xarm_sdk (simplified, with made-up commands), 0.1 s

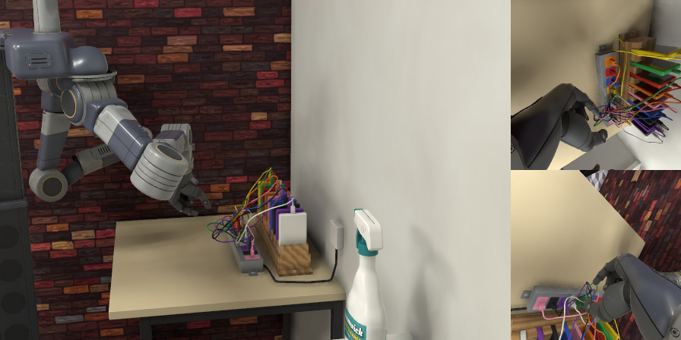R 361 -139 175, 72 4 -70, -56 62 -54, 17, tips 15 24 124, 15 69 125, 6 43 74, -10 40 66, -21 39 60. L 424 65 168, 35 -93 -9, -26 -19 95, 16, tips 15 -24 124, 15 -69 125, 6 -43 74, -10 -40 66, -22 -39 60. Base. Camera -204 -1754 739, 40 88 -26, 91 -41 -1
right.set_servo_cartesian([361.0, -139.4, 175.0, -142.0, 27.9, -117.9])
right.set_gripper_position(148)
right.move_thumb(14.8, 24.4, 124.1)
right.move_index(15.1, 69.1, 125.1)
right.move_middle(5.9, 43.2, 74.1)
right.move_ring(-9.7, 40.2, 66.0)
right.move_little(-21.4, 38.8, 59.6)
left.set_servo_cartesian([423.7, 65.2, 167.5, 95.3, -18.0, 18.9])
left.set_gripper_position(146)
left.move_thumb(15.0, -24.5, 124.4)
left.move_index(15.4, -68.7, 125.5)
left.move_middle(6.3, -43.1, 74.4)
left.move_ring(-10.0, -40.2, 65.9)
left.move_little(-21.6, -39.1, 59.7)
base.move(0.0, 0.0, 0.0)

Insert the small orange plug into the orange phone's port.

right.set_servo_cartesian([360.4, -139.1, 173.6, -142.0, 27.7, -117.5])
right.move_thumb(15.0, 24.8, 124.1)
right.move_index(14.9, 69.7, 125.1)
right.move_middle(5.7, 43.2, 74.1)
right.move_ring(-9.8, 40.2, 66.2)
right.move_little(-20.9, 38.8, 58.7)
left.set_servo_cartesian([424.0, 66.3, 166.5, 95.3, -18.3, 19.4])
left.set_gripper_position(148)
left.move_thumb(15.6, -24.2, 124.4)
left.move_index(15.3, -68.9, 125.5)
left.move_ring(-10.1, -40.3, 66.2)
left.move_little(-21.2, -39.1, 60.0)
base.move(0.0, -0.1, 0.0)
